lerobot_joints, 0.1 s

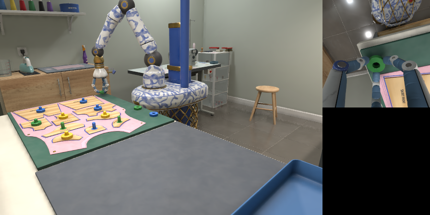R joints 50 19 2 128 -2 33 -91, 294 -260 41, 0 0 -100, 71 71 0, 36, tips 0 -26 146, 22 13 146, -22 13 146. Torso joints 478. Base. Camera 910 1082 386, -61 -73 -32, -76 65 -3
{"j1.pos": 49.7, "j2.pos": 18.9, "j3.pos": 2.2, "j4.pos": 128.4, "j5.pos": -1.8, "j6.pos": 32.5, "j7.pos": -91.3, "grip.pos": 25, "thumb_x.pos": 0.0, "thumb_y.pos": -26.1, "thumb_z.pos": 146.2, "index_x.pos": 22.3, "index_y.pos": 12.7, "index_z.pos": 146.3, "middle_x.pos": -22.4, "middle_y.pos": 12.9, "middle_z.pos": 146.3, "t1.pos": 478.1, "forward.pos": 0.0, "left.pos": 0.0, "turn_left.pos": 0.0}

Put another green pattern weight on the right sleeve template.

{"j1.pos": 46.9, "j2.pos": 15.2, "j3.pos": 3.0, "j4.pos": 127.7, "j5.pos": -1.7, "j6.pos": 37.0, "j7.pos": -87.8, "grip.pos": 15, "thumb_x.pos": 0.0, "thumb_y.pos": -17.8, "thumb_z.pos": 143.2, "index_x.pos": 12.4, "index_y.pos": 6.8, "index_z.pos": 141.9, "middle_x.pos": -11.1, "middle_y.pos": 6.6, "middle_z.pos": 141.8, "t1.pos": 478.2, "forward.pos": 0.0, "left.pos": -0.1, "turn_left.pos": 0.0}
